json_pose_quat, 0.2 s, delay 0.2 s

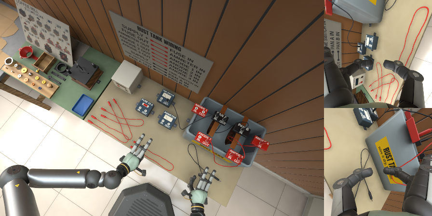R 522 -102 911, 82 35 -45, 55 -29 78, 22, tips 0 -21 129, 23 101 131, 0 19 131, -23 100 131. L 487 194 935, 73 -17 -66, -68 -11 -73, 22, tips 0 21 129, 23 -102 129, 0 -19 131, -23 -102 129. Base. Camera 491 81 1969, 23 14 -96, 50 -87 -1
{"right": {"position": [0.522, -0.102, 0.911], "rotation": [0.169, 0.632, 0.569, 0.499], "gripper": 0.022, "thumb": [0.000, -0.021, 0.129], "index": [0.023, 0.101, 0.131], "middle": [0.000, 0.019, 0.131], "ring": [-0.023, 0.100, 0.131]}, "left": {"position": [0.487, 0.194, 0.935], "rotation": [0.211, -0.656, 0.631, -0.356], "gripper": 0.022, "thumb": [0.000, 0.021, 0.129], "index": [0.023, -0.102, 0.129], "middle": [0.000, -0.019, 0.131], "ring": [-0.023, -0.102, 0.129]}, "base": [0.000, 0.000, 0.000]}

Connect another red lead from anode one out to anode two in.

{"right": {"thumb": [0.000, -0.020, 0.129], "index": [0.023, 0.103, 0.129], "ring": [-0.023, 0.104, 0.128]}, "left": {"position": [0.473, 0.231, 0.917], "rotation": [0.244, -0.602, 0.717, -0.251], "index": [0.023, -0.103, 0.129]}}
